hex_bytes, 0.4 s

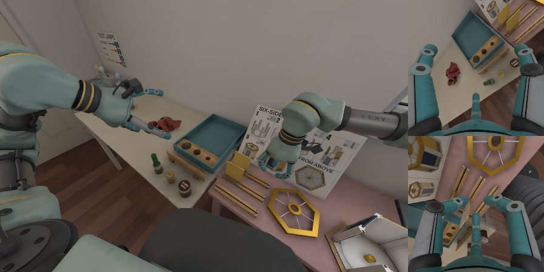R 245 410 287, 2 100 3, -60 3 -80, 36, tips 0 -26 146, 23 13 146, -22 13 146. L -153 234 341, 50 68 53, 62 15 -77, 142, tips 0 82 147, 71 -41 147, -71 -41 147. Base. Camera 607, 0 66 75, 100 0 0

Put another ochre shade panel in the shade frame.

3BE8E389C83B811804CEE8008418007D87F38018357DA8017FA7FA7FE800800800000800800800800800800800800800800800800
